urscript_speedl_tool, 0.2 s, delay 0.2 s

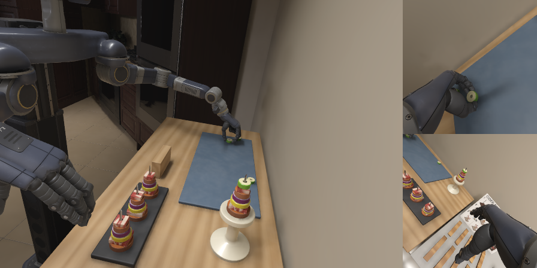R -198 269 270, 0 100 1, 98 0 18, 96, tips 15 -12 123, 21 106 124, 4 106 125, -13 107 122, -28 104 102. L 206 508 1080, 0 100 0, -99 0 15, 24, tips 15 -27 124, 24 -66 126, 6 -66 126, -10 -40 63, -21 -39 57. Base. Camera 542, 5 42 91, 99 -12 0

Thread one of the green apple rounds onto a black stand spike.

speedl(in_tool([0.001, -0.002, -0.001, 0.00, 0.00, 0.00]), a=5) # right
rq_move(0) # right
set_thumb([0.000, 0.000, 0.000]) # right
set_index([0.000, 0.000, 0.000]) # right
set_middle([0.000, 0.000, 0.000]) # right
set_ring([0.000, 0.000, 0.000]) # right
set_little([0.000, 0.000, 0.000]) # right
speedl(in_tool([0.156, 0.051, -0.123, 0.00, 0.00, 0.00]), a=5) # left
rq_move(231) # left
set_thumb([0.000, 0.000, 0.000]) # left
set_index([0.000, 0.000, 0.000]) # left
set_middle([0.000, 0.000, 0.000]) # left
set_ring([0.000, 0.000, -0.006]) # left
set_little([-0.002, 0.001, -0.006]) # left
set_base([0.000, 0.000, 0.00])
